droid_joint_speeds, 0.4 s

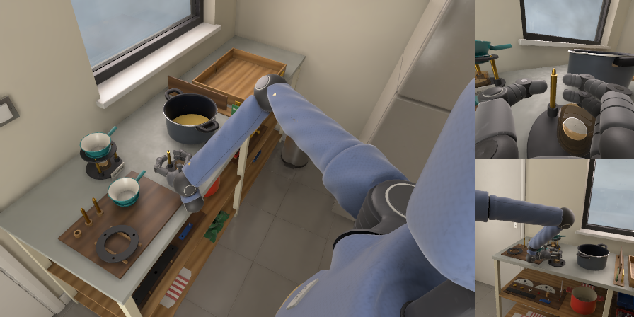R joints 83 38 -129 104 -58 -106 -80, 858 -377 940, 91 -42 1, -42 -91 -2, 25, tips 0 -24 159, 15 22 160, -15 25 160. Torso joints 786. Base. Camera 178 181 1825, 36 -59 -72, -80 -59 8

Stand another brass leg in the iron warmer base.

[-0.07, 0.14, 0.25, 0.23, 0.05, -0.15, -0.32, 0.84, 0.000, 0.000, 0.000, 0.000, 0.000, 0.000, 0.000, 0.000, 0.000, 0.000, 0.000, 0.000, 0.000]
